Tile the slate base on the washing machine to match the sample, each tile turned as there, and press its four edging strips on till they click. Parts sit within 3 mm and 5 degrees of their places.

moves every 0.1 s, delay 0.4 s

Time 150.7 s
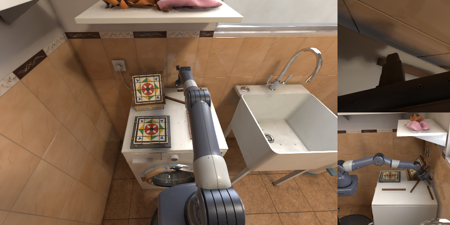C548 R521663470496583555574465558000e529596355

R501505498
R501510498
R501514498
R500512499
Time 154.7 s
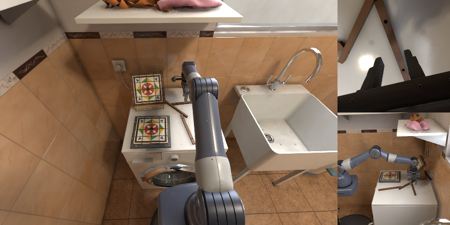C548 R527660431500600500489500599039e531578350

R500517500
R500513500500499500500
R500508500
R501504499
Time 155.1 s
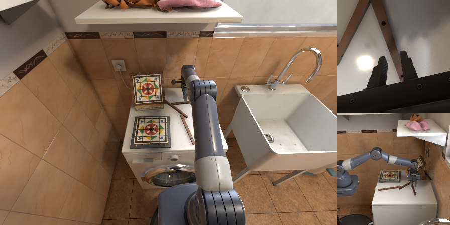C548 R527667432500600500485500599026e531582351

R500502499501500500484
R500500499
hold
hold
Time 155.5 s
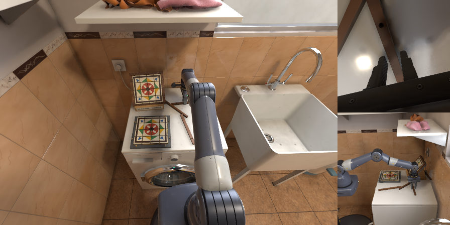C548 R527672432500600500484500599026e531585352

R501498499
R501492499500500500494
R500483497500501500500
R497471490500506501500
R494464480500512501500
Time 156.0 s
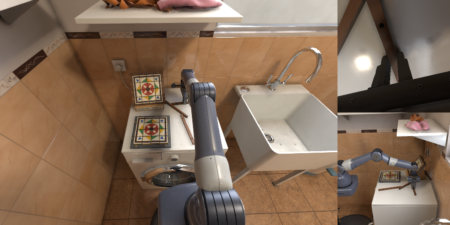C548 R527673432501600501484499599015e531585352

R488471465500522500500
R483482452499531500500
R481489446499535500500
R480491444499537500500
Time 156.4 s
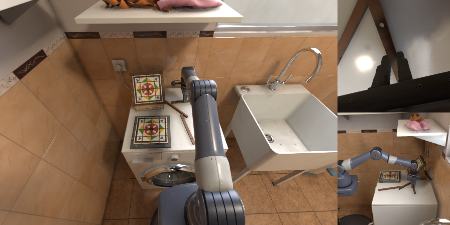C548 R526666430500600501488499599015e531579350

R479494444499539500500
R477498446500541501500
R475503448500544501500
R473507450499546500500
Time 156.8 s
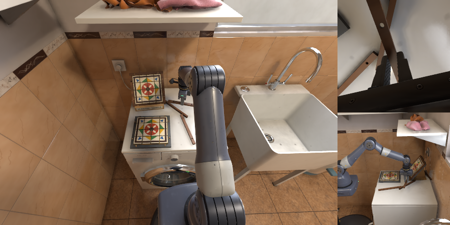C548 R520657413500600501529499596015e528558338

R473510454499546500500
R474512459500542501500
R484513473500528501500
R493514486499514501500
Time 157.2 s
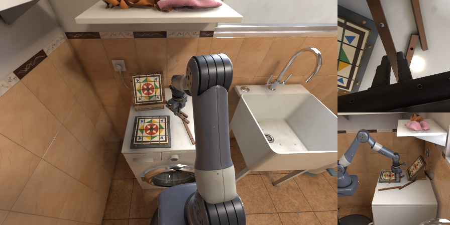C548 R510656390500600501579499561015e523545324

R498509496499505501500
R500503499500502500500
hold
hold
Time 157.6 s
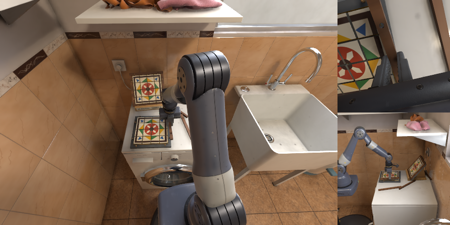C548 R500662373501600501600499508015e518541318

hold
hold
hold
R501499500
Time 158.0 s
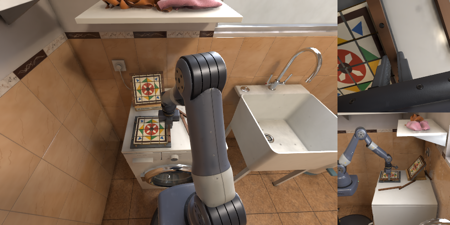C548 R499664372500600500600500503015e517542319

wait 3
R501503499
R501506499
R501506499500499500500
R501504499
R501503499
R501502499500500500510
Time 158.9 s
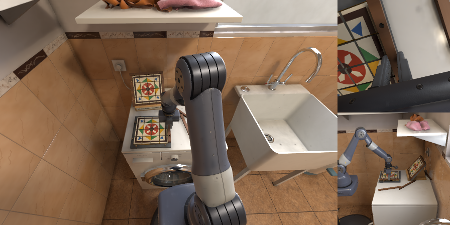C548 R499665372500600500600500503015e517542320

R501501499500500500508
hold
hold
hold
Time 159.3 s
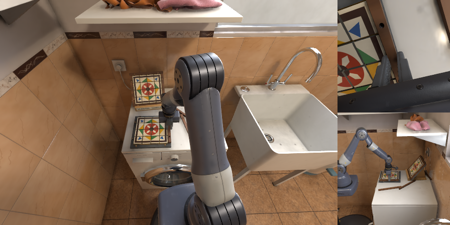C548 R499667372500600500600500504015e516543321

hold
hold
hold
hold
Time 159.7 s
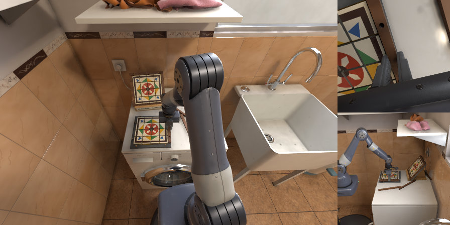C548 R499667372500600500600500504017e516543321

R500495499
R500490499500500500477
R501492499
hold
hold
